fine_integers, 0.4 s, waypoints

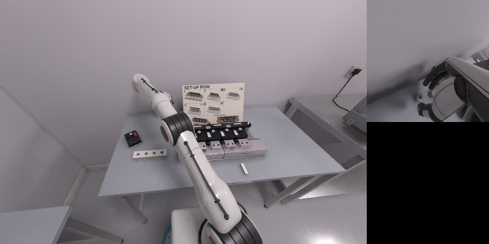R 804 216 888, 0 -1 -100, 54 -84 0, 49, tips 21 31 176, 34 101 178, 8 102 178, -14 57 93, -30 55 84. Base. Head -6 42. Camera 26 149 1457, 74 -8 -67, -10 -99 0
80413,21628,88770,30080,8895,-21,4919,2128,3135,17645,3398,10148,17763,849,10220,17830,-1390,5699,9348,-3034,5522,8445,0,0,0,-1044,7334

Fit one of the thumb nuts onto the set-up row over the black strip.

80451,21432,86793,30074,8910,21,3944,2128,3635,17645,3398,9748,17763,849,9620,17730,-1397,5663,9303,-3011,5449,8375,-13,-2,-1,-1037,7335
